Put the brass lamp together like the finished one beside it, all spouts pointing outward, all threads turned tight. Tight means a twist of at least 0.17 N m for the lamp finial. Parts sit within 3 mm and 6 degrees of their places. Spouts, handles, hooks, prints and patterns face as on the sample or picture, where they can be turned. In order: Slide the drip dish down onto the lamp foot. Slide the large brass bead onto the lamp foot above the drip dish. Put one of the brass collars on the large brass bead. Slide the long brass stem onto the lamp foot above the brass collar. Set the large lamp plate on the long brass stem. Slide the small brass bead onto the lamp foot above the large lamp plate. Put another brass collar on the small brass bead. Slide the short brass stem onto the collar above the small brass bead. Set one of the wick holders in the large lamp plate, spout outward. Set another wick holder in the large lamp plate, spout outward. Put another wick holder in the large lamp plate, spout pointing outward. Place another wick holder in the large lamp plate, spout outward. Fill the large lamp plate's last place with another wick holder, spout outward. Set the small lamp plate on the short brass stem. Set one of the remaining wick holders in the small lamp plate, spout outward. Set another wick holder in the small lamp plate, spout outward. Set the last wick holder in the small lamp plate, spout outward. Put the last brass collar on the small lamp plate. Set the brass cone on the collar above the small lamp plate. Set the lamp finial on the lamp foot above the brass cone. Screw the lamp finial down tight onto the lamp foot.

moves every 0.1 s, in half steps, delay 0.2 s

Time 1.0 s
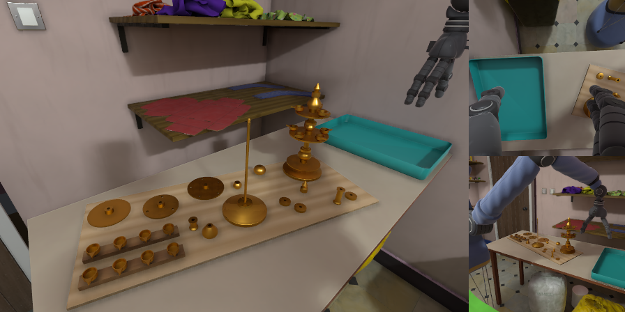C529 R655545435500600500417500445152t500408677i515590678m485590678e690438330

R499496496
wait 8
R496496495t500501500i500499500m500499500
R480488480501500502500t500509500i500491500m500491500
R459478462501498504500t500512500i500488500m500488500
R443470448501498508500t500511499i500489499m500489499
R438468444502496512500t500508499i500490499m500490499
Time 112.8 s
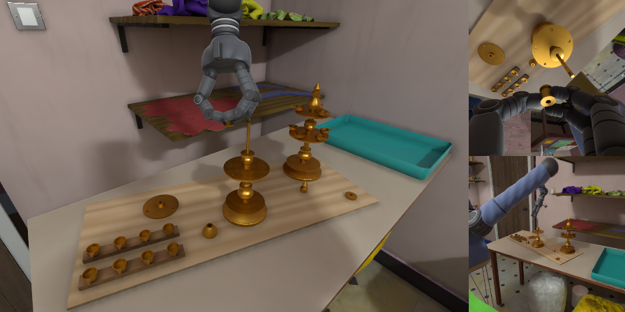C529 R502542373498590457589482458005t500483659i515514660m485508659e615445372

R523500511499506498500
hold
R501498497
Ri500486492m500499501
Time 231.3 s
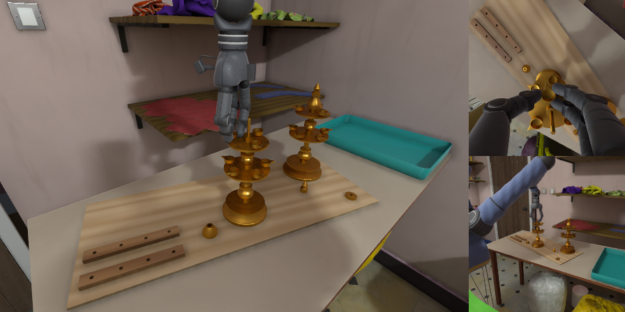C529 R501555379500600500530500596017t500480676i515519678m485519678e606435364

hold
hold
hold
Rt500502499i500498499m500498499
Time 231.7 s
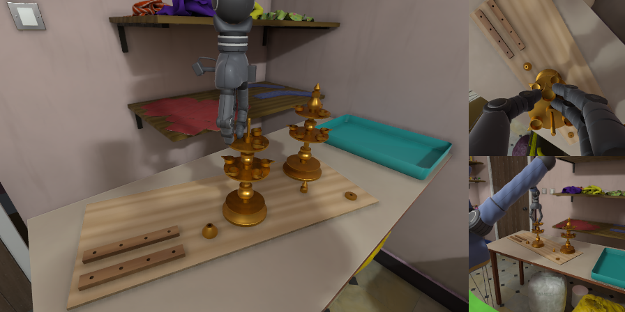C529 R501556378500600500525501597017t500480676i515519678m485519678e606435364

Rt500501500i500499500m500499500
Rt500499500i500502500m500502500
Rt500497500i500503500m500503500
Rt500496500i500504500m500505500
Rt500496500i500504500
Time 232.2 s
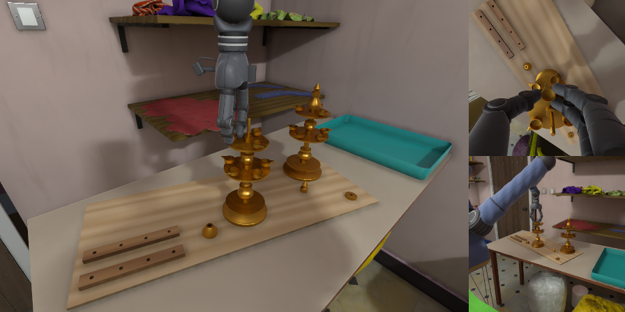C529 R501556378500600499525501597019t500478677i515520678m485520678e606435364

Ri500504500m500504500
hold
Ri500501500
hold
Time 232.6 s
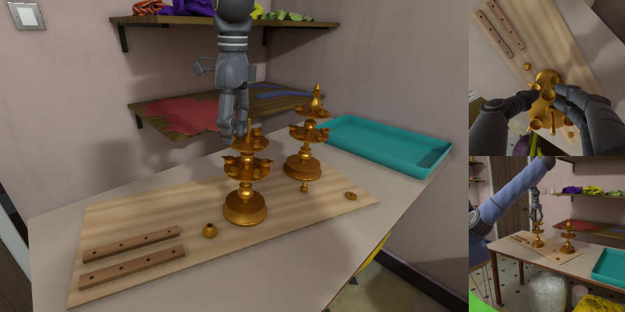C529 R501556378500600499525501597029t500474677i515525678m485525678e606435364

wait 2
Rt500505500i500495500m500494500
hold
Rt500505500i500494500m500494500
Rt500505500i500494500m500494500
Rt500501500i500494500m500494500
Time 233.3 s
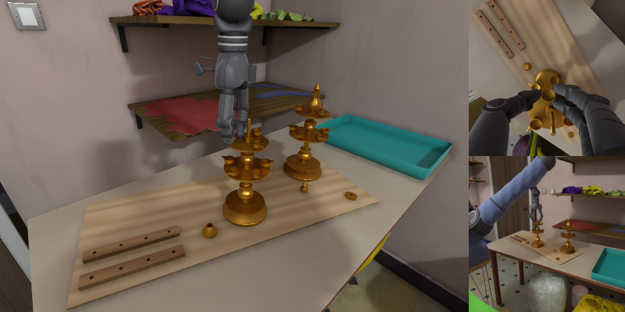C529 R501556378500600499525501597019t500479677i515520678m485520678e606435364

Ri500498499m500498499
Rt500504498i500497498m500498498
Rt500507497m500498498
R499498498500512500500i500497499m500497499
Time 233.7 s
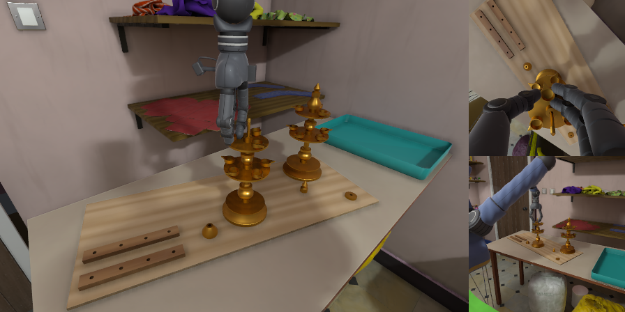C529 R501556378500600499525501597017t500478677i515518678m485518678e606435364

R499496498500532500500t500506498i500496499
R499496496502534499500t500505499
R499498496502518499500m500496499
hold
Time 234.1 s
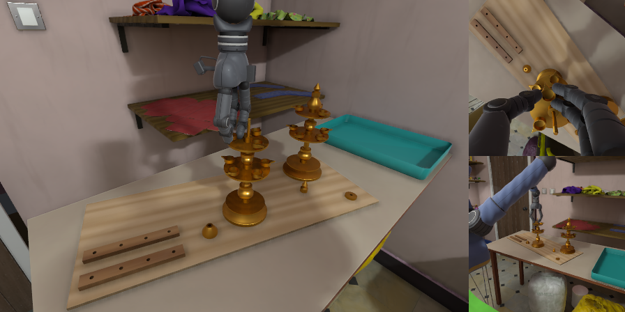C529 R501556378500600500542500591016t500480676i515519678m485518678e607436365

hold
Rt500504499i500497499m500497499
Rt500501500i500499500m500499500
Rt500499500i500501500m500501500
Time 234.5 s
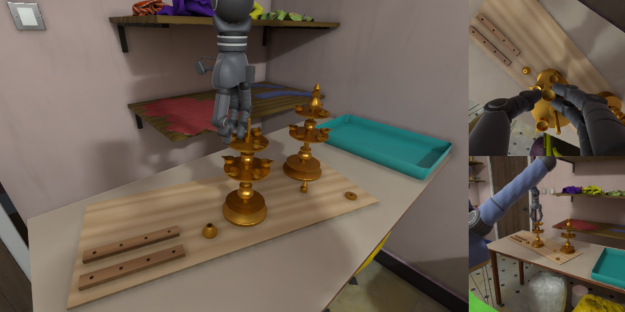C529 R501556378500600500543500590016t500480677i515519678m485518678e606436365

Rt500498500i500502500m500502500
Rt500497500i500504500m500504500
Rt500496500i500505500m500505500
Rt500496500m500505500
hold
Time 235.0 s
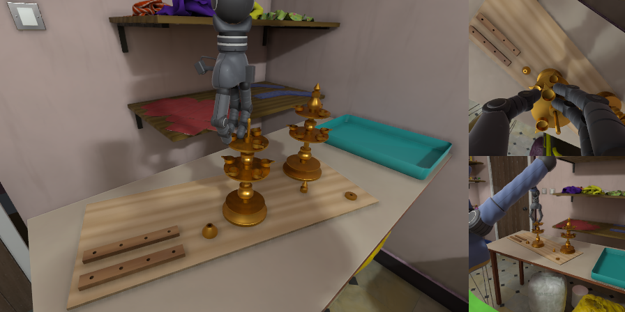C529 R501556378500600500543500590023t500476677i515523679m485522678e606436365

hold
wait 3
Rt500506500i500494500m500494500
hold
Rt500506500i500494500m500494500
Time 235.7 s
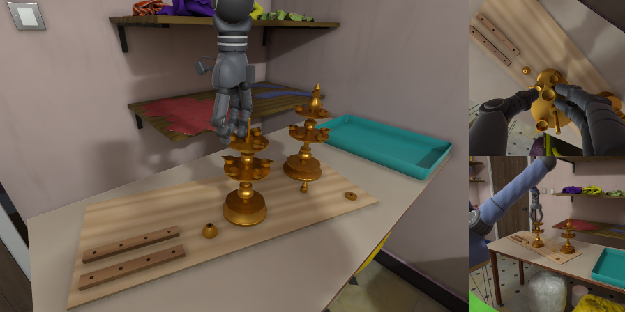C529 R501556378500600500543500590027t500475677i515524679m485524678e606436365

Rt500506500i500494500m500494500
Rt500501499i500498499m500494499
Rt500502499i500497499m500498499
Rt500505498i500495498m500497498
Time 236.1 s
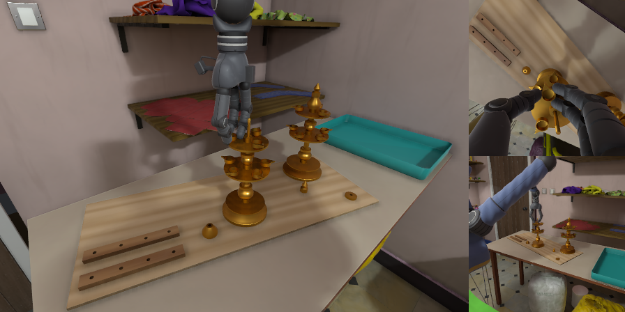C529 R501556378500600500543500590017t500479677i515519679m485518679e606436365

Rt500507498
R501496497500494500500t500506498i500497499m500498499
R501496497500482500500t500505498
R499498498500480500500
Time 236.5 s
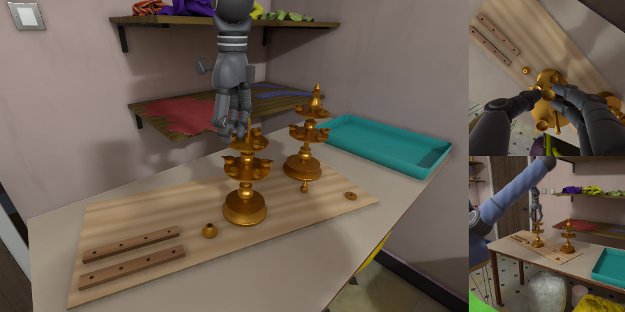C529 R501556378500600500541500591016t500480677i515519679m485518678e606436365

R499498496i500496498m500497499
R499496496500496500500
hold
hold
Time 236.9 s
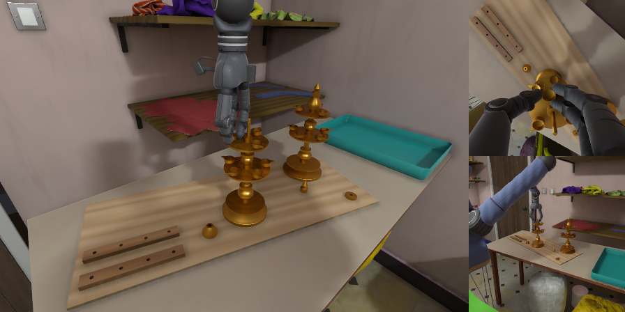C529 R501556378500600500532500595016t500480677i515519678m485518678e606436365

Rt500502500i500498500m500498500
Rt500501500i500500501m500499500
Rt500498500i500502500m500502500
Rt500497500i500503500m500503500
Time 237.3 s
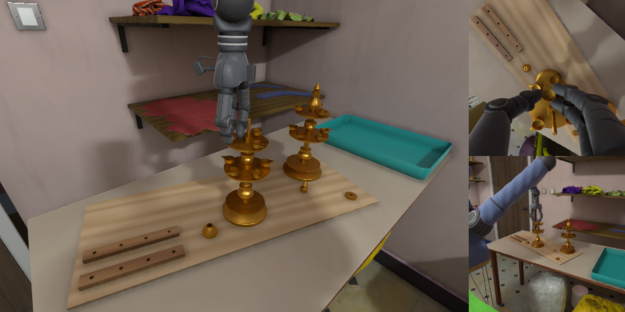C529 R501556378500600500532500595017t500480677i515520679m485519678e606436365

Rt500496499i500504499m500504499
Rt500495500i500505500m500505500
Ri500503500
Rt500498500
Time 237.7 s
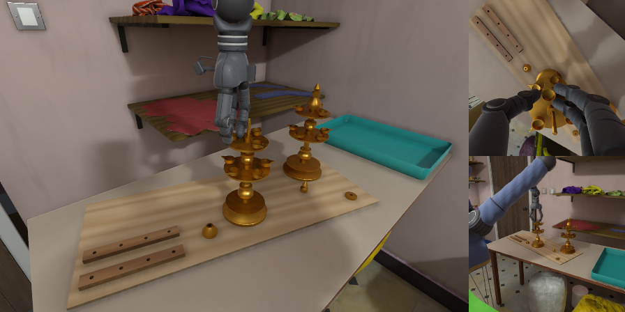C529 R501555378500600500532500595025t500476677i515523678m485523678e606436365

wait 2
Rt500505500i500494500m500495500
hold
Rt500505500i500494500m500494500
Rt500505500i500494500m500494500
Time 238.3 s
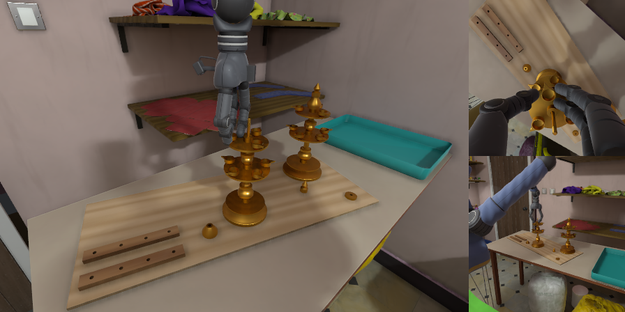C529 R501555378500600500532500595022t500477677i515521679m485522678e606436365

Rt500502500i500494500m500494500
Rt500500499i500499500m500498500
Rt500504498i500497498m500498498
Rt500507497i500496497m500497498
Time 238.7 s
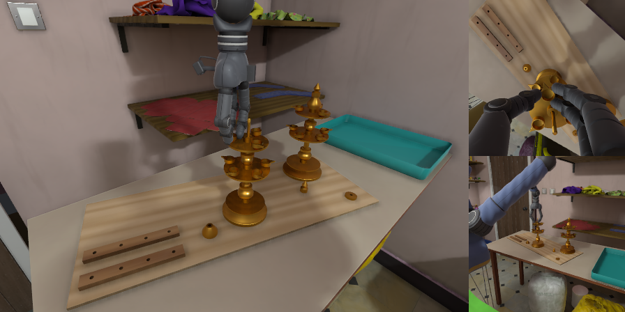C529 R501555378500600500532500595017t500478677i515518679m485517679e606436365

R499498498500508500500t500507498
R499496498500520500500
R499496498500520500500
Ri500495499
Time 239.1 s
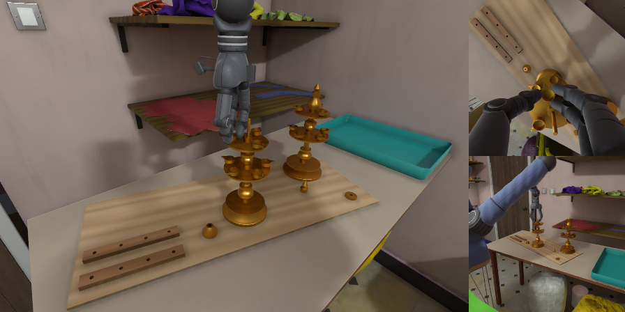C529 R501555378500600500538500592016t500480676i515518678m485517678e607436366

hold
hold
Rt500502499i500498499m500498499
Rt500499500i500500499m500499500
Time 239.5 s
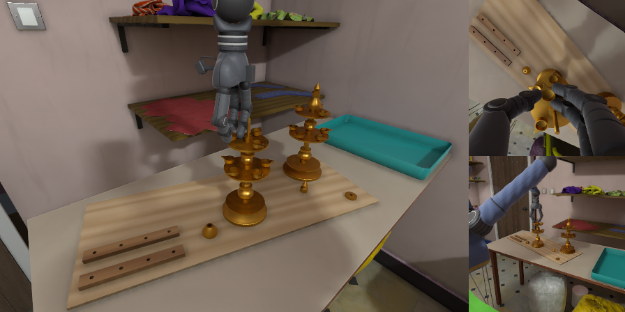C529 R501555378500600500542500591016t500480676i515518678m485518678e607437366

Rt500498500i500502500m500501500
Rt500498500i500503500m500503500
Rt500497500i500504500m500505500
Rt500496500i500505500m500506500
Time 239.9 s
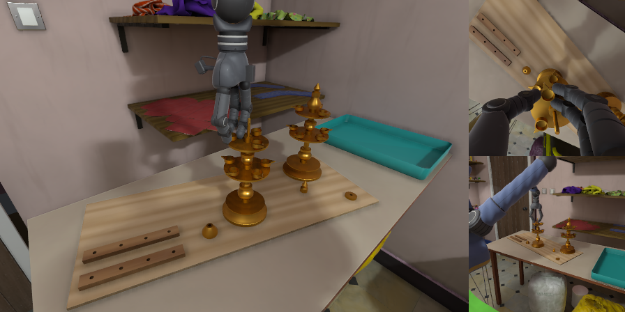C529 R501555378500600500542500591020t500477677i515520678m485519678e607437366

Rt500497500
hold
hold
hold
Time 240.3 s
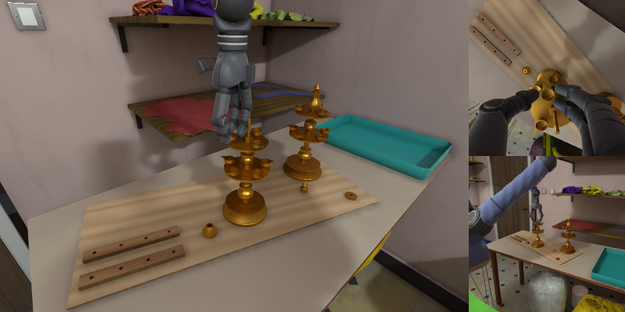C529 R501555378500600500542500591028t500474677i515525678m485524678e607437366

R501478496
R499462498e505482485
R499468496
hold
R499498498
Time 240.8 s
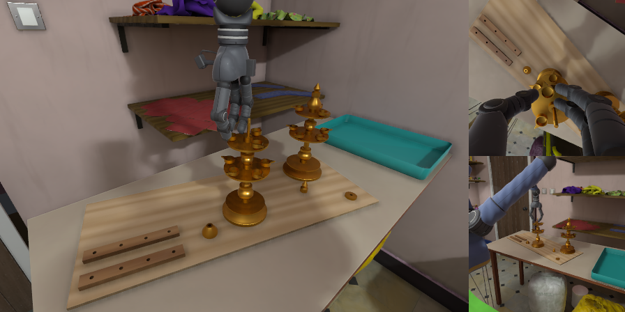C529 R501551378499600500542501591029t500474677i515525678m485525678e607433363

hold
hold
hold
Rt500497501i500504501m500504501
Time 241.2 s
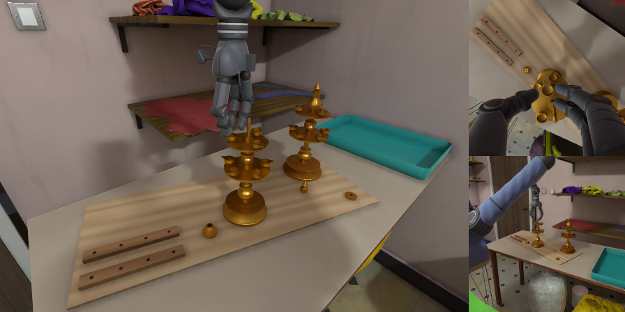C529 R501550378500600500542501591029t500474677i515525678m485525678e607434363

Rt500481506i500519505m500519505
Rt500463506i500536505m500539505
Rt500447501i500554500m500556500
Rt500455496i500548495m500543496
Rm500530494
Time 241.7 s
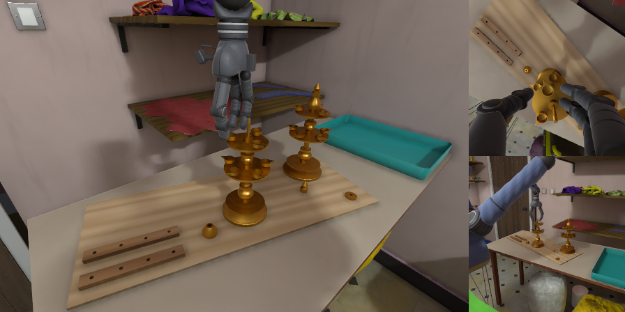C529 R501550378500600500542500591080t500448683i515550684m485551684e607433363

Rt500484495i500514496m500513496
hold
hold
R508486497t500508500i500491500m500492500
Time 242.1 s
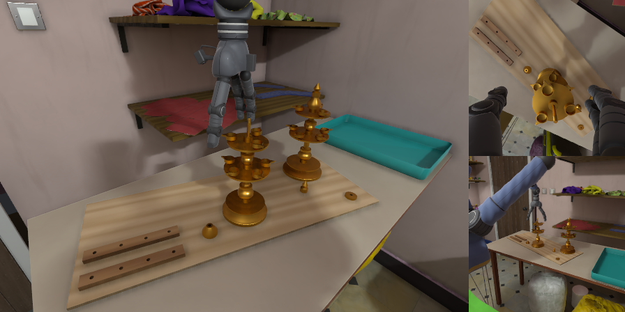C529 R501550378500600500542500591152t500409678i515590678m485589679e607433363

R516474497500502500500t500513500i500488500m500488500
R532472495499508498500i500489500m500489500
R549476493501516496500t500509499i500490499m500490499
R562486495501524496500t500507500i500489500m500489500
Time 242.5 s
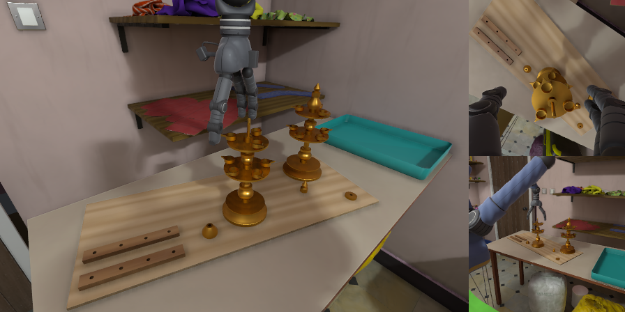C529 R504547378500600499543501590140t500417677i515580679m485580679e611432362

R566494495498532494500t500507500i500489500m500489500
R567498497497536492500t500507500i500488500m500489500
R566502495497538492500t500507500i500489500m500489500e546510503
R566506495495540493500t500507500i500489500m500489500e546512503
